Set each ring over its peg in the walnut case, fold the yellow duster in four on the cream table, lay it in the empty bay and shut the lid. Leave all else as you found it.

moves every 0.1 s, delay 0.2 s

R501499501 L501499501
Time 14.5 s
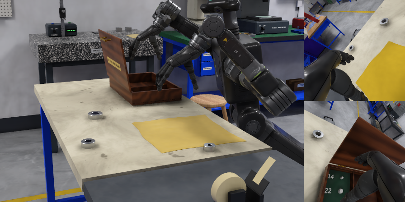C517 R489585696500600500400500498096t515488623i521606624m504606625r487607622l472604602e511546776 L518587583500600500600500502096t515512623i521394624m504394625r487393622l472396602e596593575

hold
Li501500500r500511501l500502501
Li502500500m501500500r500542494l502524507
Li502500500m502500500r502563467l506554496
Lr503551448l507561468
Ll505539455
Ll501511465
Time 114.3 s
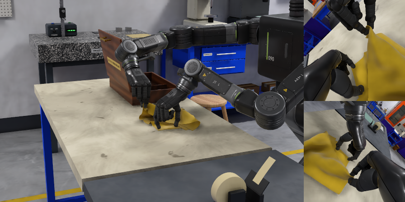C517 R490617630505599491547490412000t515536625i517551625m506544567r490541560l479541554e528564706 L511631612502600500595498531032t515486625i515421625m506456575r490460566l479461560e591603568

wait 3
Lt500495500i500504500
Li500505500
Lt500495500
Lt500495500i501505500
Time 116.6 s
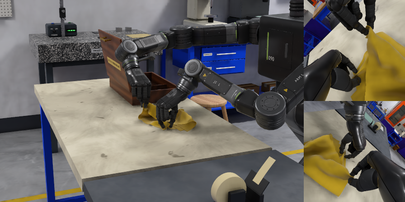C517 R490617630505599491547490412000t515536625i517551625m506544567r490541560l479541554e528564706 L511631612501600500595499530002t515465625i516439625m506456575r490460566l479461560e591603568

Lt500494500i501506500
Lt500493500i501506500
Lt500492499i500502499
Lt500493498i501507498m500500499
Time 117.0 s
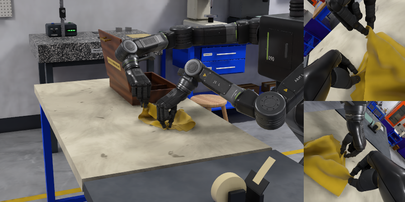C517 R490617630505599491547490412000t515536625i517551625m506544567r490541560l479541554e528564706 L511631612501600500595499530000t515461625i516443626m506456575r490460566l479461560e591603568

Lt501486496i502515496m500500498r500500498l500500498
Lt502481494i503519494m500500497r500500497
Lm500500497r500500497l501500497
Lm500500497r500500497
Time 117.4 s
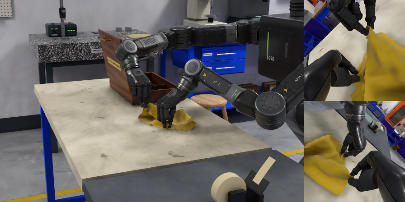C517 R490617630505599491547490412000t515536625i517551625m506544567r490541560l479541554e528564706 L511630612501600500595499530000t514461626i516445627m506456574r490460565l479461559e591603568

Lm500500497r500500497l501499498
Lm500500497r500500497l501500498
Lm500500497r500500497l500500498
Lm500500497l500500498
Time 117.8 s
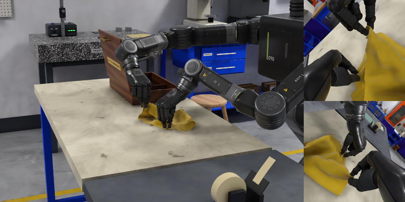C517 R490617630505599491547489412000t515536625i517551625m506544567r490541560l479541554e528564706 L511630612501600500595499530000t514460626i516444627m506456569r490460561l479460556e591603568

Lm500500497r500499497l500500498
Lm500500497l500499498
Lm500500497l500499498
Lm500499498r499499499
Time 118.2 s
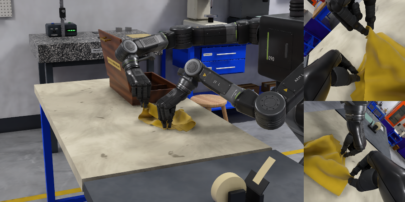C517 R490617630505599491547489412000t515536625i517551625m506544567r490541560l479541554e528564706 L511630612501600500595499530000t514460626i516444627m506456566r490460558l479460553e591603568

Ll500499499
Lm500499499r500499499
Lr500498499
hold
hold
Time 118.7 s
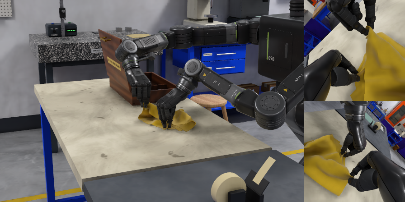C517 R490617630505599491547490412000t515536625i517551625m506544567r490541560l479541554e528564706 L511630612501600500595499530000t514460626i516444627m506455563r490459557l478459551e591603568

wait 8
R502497499t501509498i501490497m500500501 L502498497
R503494498501500500500t501513496i502486495m500500499r500501499l500500499 L502492494500500501500
R504487497502499501500t501514495i502485494m500500497r500501498l500500498 L503483487499501501500
R506481496r500501497 L504475480499503502500
R508475495501499501500t501515495m500500497l500501498e499484500 L505469473500504501500
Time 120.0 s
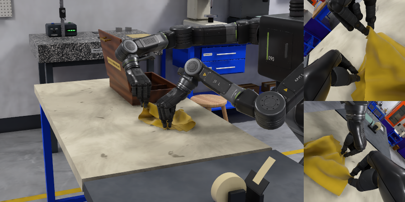C517 R490617630505599491547490412000t515535625i518550625m506544568r490541560l479541554e528564706 L511630611501600500595499530000t514460626i516444627m506455563r490457556l478458551e591603567

R508471494501499501500m500501498r500501498 L506468469500504500500
R508469494501498501500l500501499 L506467467500504500500
R507469493501498500500m500501499 L506467467500504500500e507482475
R507468494501498500500 L506467467500505500500
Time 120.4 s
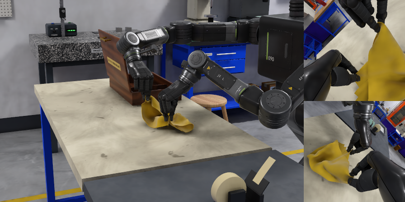C517 R492608628504600493548492413000t515535625i519549625m506544564r490542557l478542552e528558707 L512620602500600500597500526000t514460626i516444627m506455563r490457556l478458551e593599560

R508468493501498501500 L506466468500505500500
R508466494501498502500r500500499 L506464469500504500500
R508463494501498502500e502479493 L506462471500504500500
R507458494500498503500e503475493 L505458475500503500500
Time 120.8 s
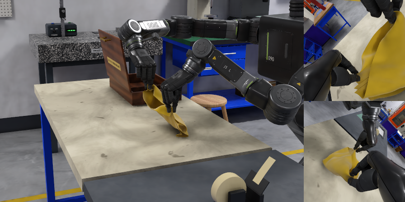C517 R494597626503600494551493414000t515535625i519549625m506545563r490543556l478542551e528553705 L514607590500600500598500520000t514460626i516444627m506455563r490457556l478458551e595592551

R507456493500497503500 L505456478500503500500
R507453494499497504500 L505453481500503500500
R507451494499497505500 L505452483
R507449494499497506500 L505451485500502500500
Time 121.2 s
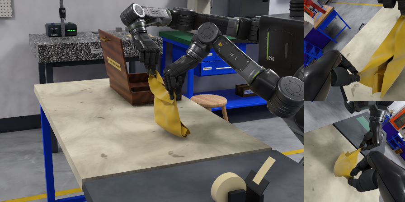C517 R496584623500600495553495415000t515535625i519549625m506545563r490543556l478542551e529544703 L516595581500600500599500516000t514460626i516444627m506455563r490457556l478458551e596584546

R507449494499497506500 L505451486500502500500
R506453494499497505500e509476485 L505455487
R505461496499497504500e510478488 L504462489500502500500
R504475497499498503500 L503475494
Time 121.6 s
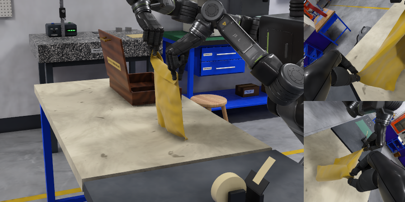C517 R498564620493600493557498418000t515535625i519549625m506545563r490543556l478542551e531535699 L517574574500600500599500513000t515460626i516444627m506455563r490457556l478458551e595574544

hold
R501498501
L500499501
hold
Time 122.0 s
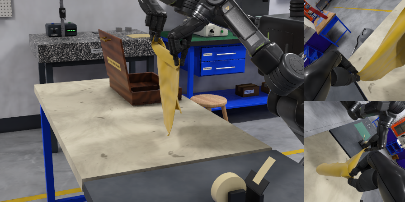C517 R499553619489599492559500419000t515535625i519549625m506545563r490543556l478542551e534529696 L519564570500600500599500511000t515460626i516444627m506455563r490457556l478458551e593568544

hold
hold
R502499502 L502499501
R502499503
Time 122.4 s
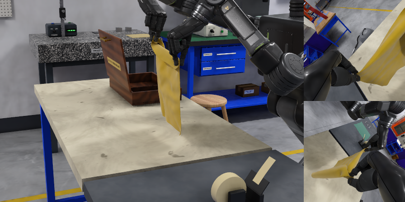C517 R499553619489599492559500419000t515535625i519549625m506545563r490543556l478542551e534529696 L518564571500600500599500511000t515460626i516444627m506455563r490457556l478458551e593568544

hold
hold
hold
hold
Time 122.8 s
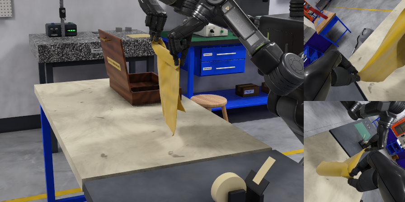C517 R500553619489599492559500419000t515535625i519549625m506545563r490543556l478542551e533529697 L519564571500600500599500511000t515460626i516444627m506455563r490457556l478458551e593568544

hold
hold
hold
hold
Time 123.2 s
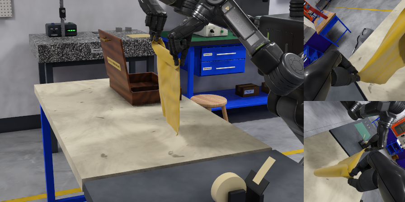C517 R499553619489599492559500419000t515535625i519549625m506545563r490543556l478542551e533529697 L519564571500600500599500511000t515460626i516444627m506455563r490457556l478458551e593568544

hold
hold
hold
hold
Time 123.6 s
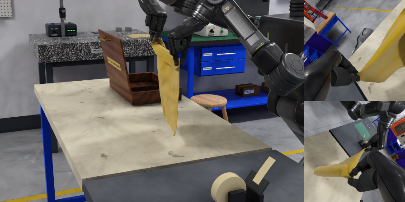C517 R499553619489599492559500419000t515535625i519549625m506545563r490543556l478542551e533529697 L519564571500600500599500511000t515460626i516444627m506455563r490457556l478458551e593568544

hold
hold
hold
hold
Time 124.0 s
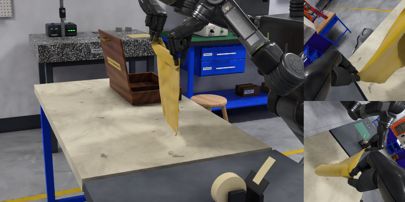C517 R499553619489599492559500419000t515535625i519549625m506545563r490543556l478542551e533529697 L519564571500600500599500511000t515460626i516444627m506455563r490457556l478458551e593568544

hold
hold
hold
hold
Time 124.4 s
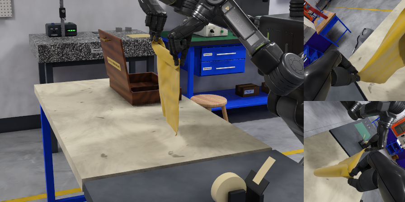C517 R500553619489599492559500419000t515535625i519549625m506545563r490543556l478542551e533529697 L519564571500600500599500511000t515460626i516444627m506455563r490457556l478458551e593568544

hold
hold
hold
hold
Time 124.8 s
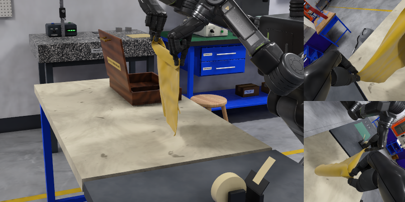C517 R500553619489599492559500419000t515535625i519549625m506545563r490543556l478542551e533529697 L519564571500600500599500511000t515460626i516444627m506455563r490457556l478458551e593568544

hold
hold
hold
hold
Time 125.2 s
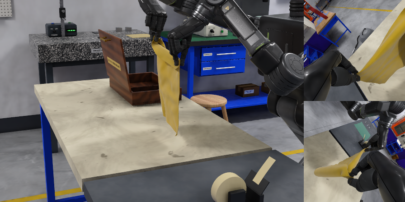C517 R499553619489599492559500419000t515535625i519549625m506545563r490543556l478542551e533529697 L519564571500600500599500511000t515460626i516444627m506455563r490457556l478458551e593568544

hold
hold
hold
hold
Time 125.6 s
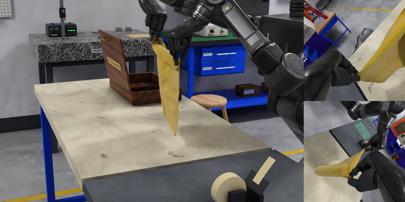C517 R499553619489599492559500419000t515535625i519549625m506545563r490543556l478542551e533529697 L519564571500600500599500511000t515460626i516444627m506455563r490457556l478458551e593568544

hold
hold
hold
hold
